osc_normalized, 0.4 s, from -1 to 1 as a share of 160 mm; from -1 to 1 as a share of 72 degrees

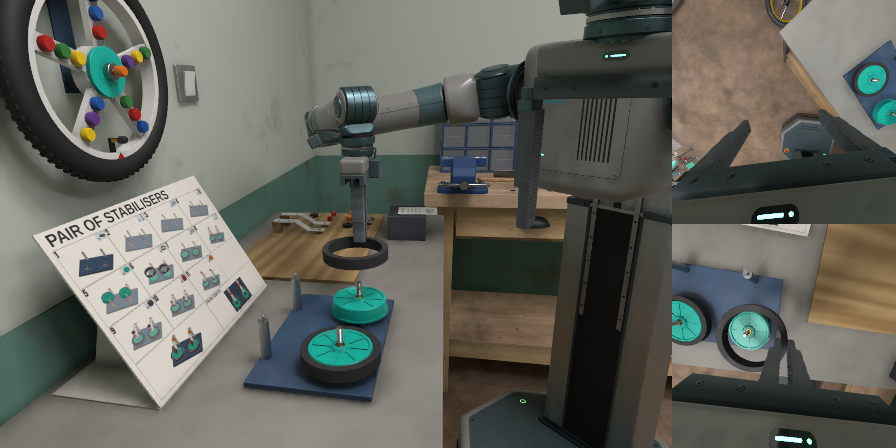R 495 -214 147, -1 -1 -100, -70 -72 1, 12. L 563 300 304, 0 0 -100, 26 -97 0, 128. Base. Camera 978 519 442, -48 -83 -29, -86 51 -4

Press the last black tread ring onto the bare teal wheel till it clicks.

[0.039, 0.088, -0.208, 0.000, 0.000, 0.000, 0.99, -0.002, 0.003, 0.000, 0.000, 0.000, 0.000, -1.00, 0.000, 0.000, 0.000]
